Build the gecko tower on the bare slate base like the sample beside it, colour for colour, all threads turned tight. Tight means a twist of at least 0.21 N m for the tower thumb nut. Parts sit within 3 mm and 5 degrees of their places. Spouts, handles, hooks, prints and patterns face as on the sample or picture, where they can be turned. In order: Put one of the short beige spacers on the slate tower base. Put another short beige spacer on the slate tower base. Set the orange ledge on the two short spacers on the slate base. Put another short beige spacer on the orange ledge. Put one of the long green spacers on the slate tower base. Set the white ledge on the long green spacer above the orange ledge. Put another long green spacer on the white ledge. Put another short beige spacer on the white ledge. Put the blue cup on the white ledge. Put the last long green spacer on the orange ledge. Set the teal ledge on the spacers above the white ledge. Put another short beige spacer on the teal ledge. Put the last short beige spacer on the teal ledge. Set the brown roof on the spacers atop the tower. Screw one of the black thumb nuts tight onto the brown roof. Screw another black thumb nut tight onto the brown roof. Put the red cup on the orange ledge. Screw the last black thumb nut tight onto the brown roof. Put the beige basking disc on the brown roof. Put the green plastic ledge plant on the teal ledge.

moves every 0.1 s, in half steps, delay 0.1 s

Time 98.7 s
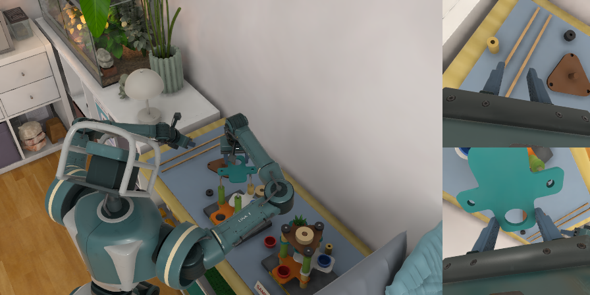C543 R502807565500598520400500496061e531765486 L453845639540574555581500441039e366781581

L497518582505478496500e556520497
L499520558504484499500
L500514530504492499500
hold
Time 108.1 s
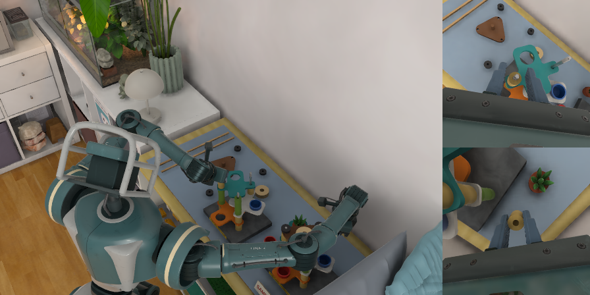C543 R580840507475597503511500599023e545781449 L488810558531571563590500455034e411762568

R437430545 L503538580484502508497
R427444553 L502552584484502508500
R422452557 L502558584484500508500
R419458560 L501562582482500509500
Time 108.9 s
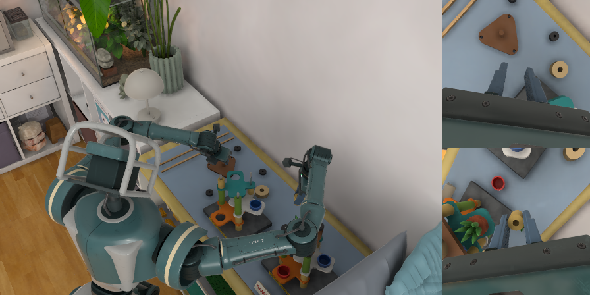C543 R551816528475597503511500599023e544772455 L488829592522588543589500454031e402775575

R417466561 L504562579493500505500
R417466561 L503564580496500501500
R419468560 L503562575
R419470560 L502556559
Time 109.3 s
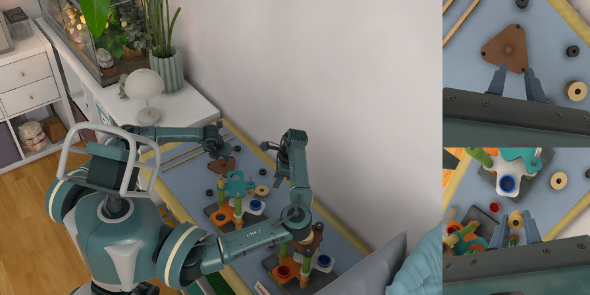C543 R533809541475597503511500599023e541768466 L489843610519591536589500454031e407784573

R424474556 L503544539
R437486545 L503524520
R454498533
R476502517
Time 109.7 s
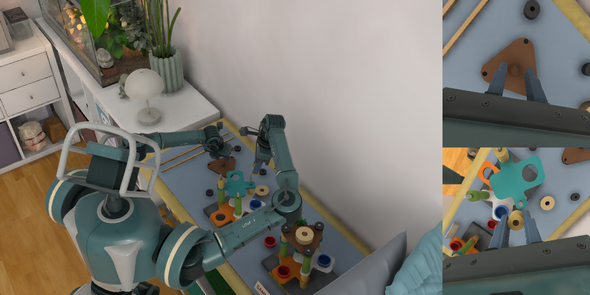C543 R517804553475597503511500599023e536766478 L489853620519591536589499454031e411790569

R491502505
hold
hold
R502504499 L500516500
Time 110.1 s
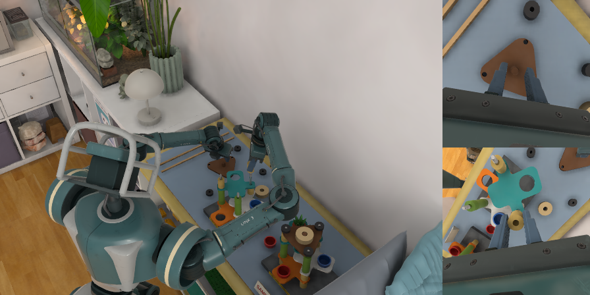C543 R514804555475597503511500599023e535766480 L489853620519591536589500454031e411790569

R500510500500502500500 L500532500
R500514500e502500499 L502538499
R500514500e501496497 L500532500
R502512499e501498497 L500520500
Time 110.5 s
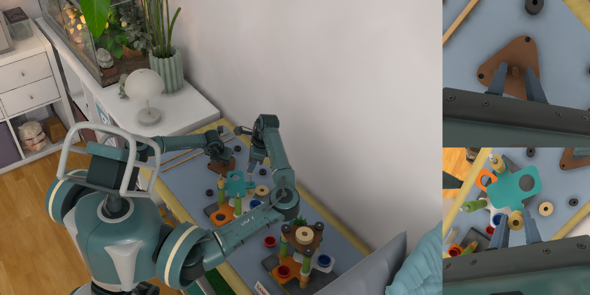C543 R514806555475597503512500599023e535766480 L489859620519591536589499454031e413793568

R500510500e502506499
R500506500 L500500500
hold
hold
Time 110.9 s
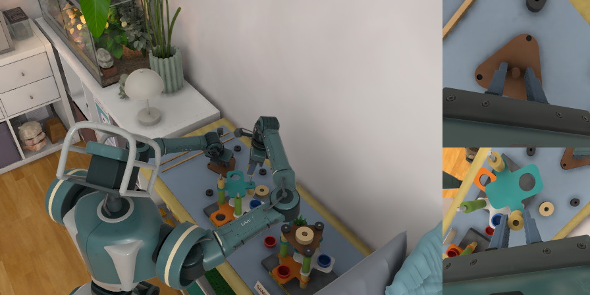C543 R514808555475597503512500599023e535767480 L489860620519591536589499454031e413794567

hold
R500518500 L500500500500502500495
R500536500 L500502500
R500552500 L500502500500500500495
R500554500 L500500500500500500495
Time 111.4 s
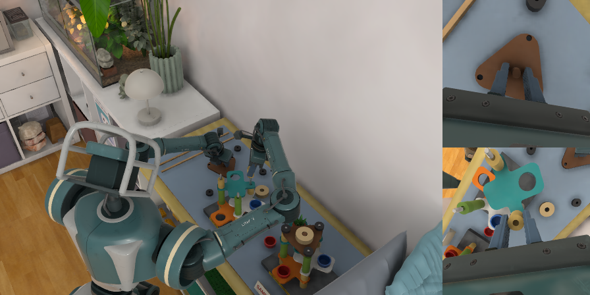C543 R514812555475597503512500599023e536768479 L489861620519591536589500454026e413794567

R500546500 L500500500500500500495
R500532500500500500510 L500500500500500500495
R499518498 L500500500500500500495
hold
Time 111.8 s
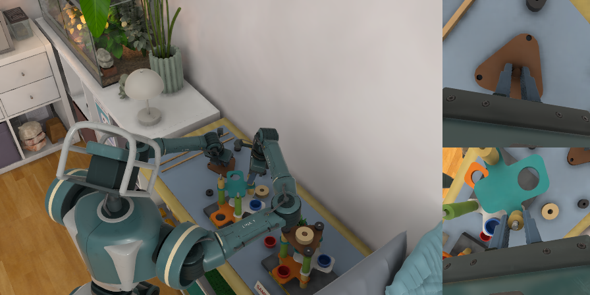C543 R514821555475597503512500599026e536773479 L489861620519591536589499454016e413794567

L500500500500500500495
hold
hold
R501482502 L502476493500500500504
R501466502500498500500 L504448486500502500500
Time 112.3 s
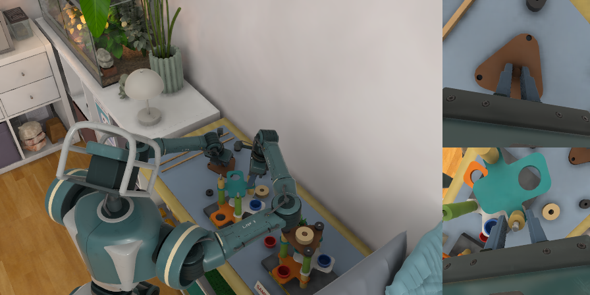C543 R514822555475597503512500599033e536773479 L489860619519591536589499454015e413794567

R498450501501490504500 L505424471500506500500
R501448497501480508500 L508414455500510500500
R522456490500474511500 L509410446501510502500
R540470480500470513500 L510410444498510501500
